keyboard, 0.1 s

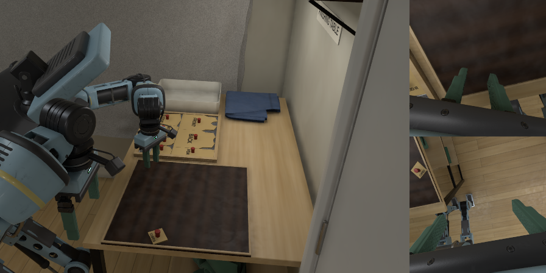R -227 513 564, 0 100 0, -7 0 -100, 110. L -164 732 1073, 0 100 0, -56 0 -83, 35. Base. Camera 809, 2 50 86, 100 -3 0

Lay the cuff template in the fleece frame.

L> d4 r1 s28
